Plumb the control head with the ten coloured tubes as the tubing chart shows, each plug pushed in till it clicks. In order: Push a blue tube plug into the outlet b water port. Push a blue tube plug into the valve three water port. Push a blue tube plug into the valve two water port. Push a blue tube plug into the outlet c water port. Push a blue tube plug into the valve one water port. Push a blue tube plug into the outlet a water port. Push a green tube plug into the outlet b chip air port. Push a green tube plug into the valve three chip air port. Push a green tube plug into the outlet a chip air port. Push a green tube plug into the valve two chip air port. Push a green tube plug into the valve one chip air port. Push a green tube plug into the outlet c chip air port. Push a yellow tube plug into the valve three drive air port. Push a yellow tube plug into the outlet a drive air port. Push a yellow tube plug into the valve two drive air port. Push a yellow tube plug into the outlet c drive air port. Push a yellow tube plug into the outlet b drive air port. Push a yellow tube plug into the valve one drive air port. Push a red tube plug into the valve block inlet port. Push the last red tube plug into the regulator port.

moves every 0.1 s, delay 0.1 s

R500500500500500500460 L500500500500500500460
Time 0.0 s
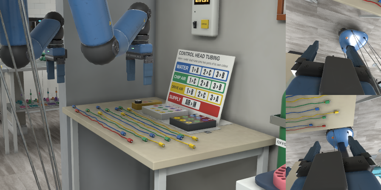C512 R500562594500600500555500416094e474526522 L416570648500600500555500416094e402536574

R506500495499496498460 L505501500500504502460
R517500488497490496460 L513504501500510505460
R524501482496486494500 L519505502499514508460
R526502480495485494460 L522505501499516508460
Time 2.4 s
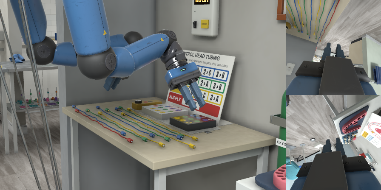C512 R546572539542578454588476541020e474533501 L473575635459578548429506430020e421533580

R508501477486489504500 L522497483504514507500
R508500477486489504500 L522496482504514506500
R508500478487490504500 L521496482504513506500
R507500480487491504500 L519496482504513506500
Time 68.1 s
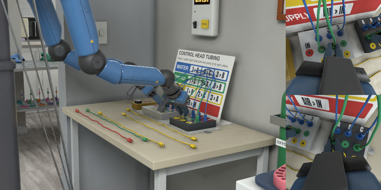C512 R548608672540573556582500442014e460544599 L528609707568573507509501400014e414543687

R500515500 L499515500
R500514500 L499516500
hold
hold
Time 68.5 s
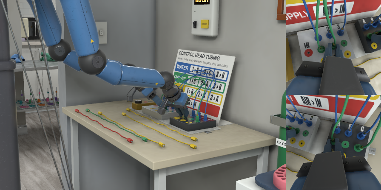C512 R548610672540572556582499442014e460544599 L528610707569572507509501400014e414543687

R499508499 L499508500
R499504499 L499504500
R499501499498500502500 L499501500
R499498500 L499499500
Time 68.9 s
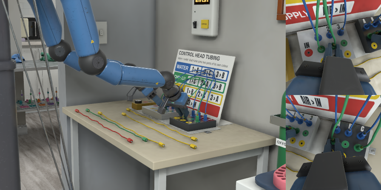C512 R548610672539574555582500442014e459545599 L528610707568574506509500400014e413543687

L499498500
hold
L500498500
hold
hold
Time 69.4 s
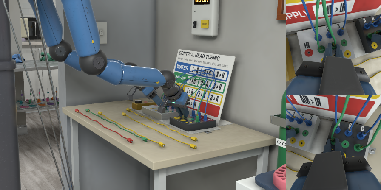C512 R548610672539574554582500442014e460544599 L528610707567574506509500400014e414543687

R499500499 L500500500
R499501499500500500512 L500501500500500500512
R499502500 L499502500
hold
hold
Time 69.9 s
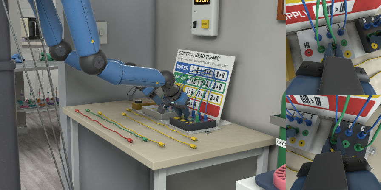C512 R548610672539574554582500442025e460544599 L528610707567574506509500400016e414543687

hold
hold
L500501499
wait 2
R495497492 L490498498
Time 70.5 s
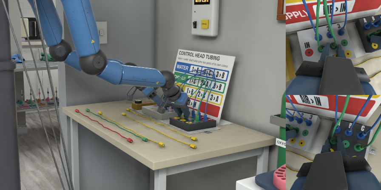C512 R548610672539574554582500442025e460544599 L527610707567574506509501400025e414543687

R489494484499499500495 L480494498500501501495
R486491482495497500500 L475491499503503505500
R486491483490495500500 L474491500505506509500
R487493483487493500500 L473493502506508512500
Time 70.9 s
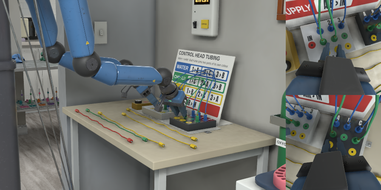C512 R542607664536579550584496446020e454546595 L517607706561579506504505400026e405545686

R487495484485492501500 L473495504507508514500
R487496485484491501500 L473496505508508515500
R487497484483491501500 L473497505508508515500
R486497484484491501500 L472498505507508514500
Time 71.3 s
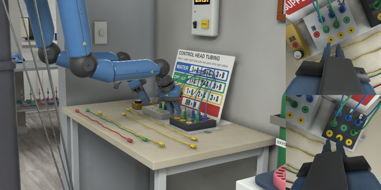C512 R537605657530589534590485460020e451546594 L505605708544589509489515402020e402546685

R485497484484491501500 L472498505507508514500
R485498484484492501500 L472498506507508515500
R485498484484492500500 L472498506508508515500
R485499484484491501500 L473499506508509515500
